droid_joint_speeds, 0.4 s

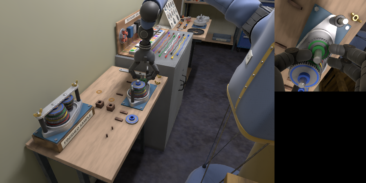R joints 117 40 -118 128 -69 9 -18, 604 -178 91, 2 1 -100, -97 -23 -2, 32, tips 0 -28 158, 15 26 160, -15 26 160. Torso joints 644. Base. Camera 468 725 656, 15 -80 -58, -98 -19 0

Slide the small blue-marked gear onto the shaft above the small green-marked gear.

[0.13, 0.00, 0.07, 0.00, -0.05, 0.17, 0.04, 0.78, 0.000, -0.005, 0.000, 0.000, 0.006, 0.000, 0.000, 0.005, 0.000, 0.004, 0.000, 0.000, 0.000]
